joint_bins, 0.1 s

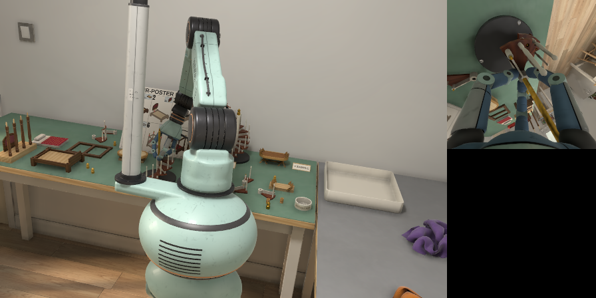R joints -27 45 100 30 48 -142, 351 302 98, -38 27 -88, -73 51 47, 14, tips 0 -14 146, 14 9 147, -12 8 147. Torso joints 302. Base. Camera -1071 -282 795, 90 21 -39, 26 -96 8

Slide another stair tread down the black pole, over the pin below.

128 128 128 128 128 128 25 128 126 128 131 129 129 126 129 129 128 128 128 128
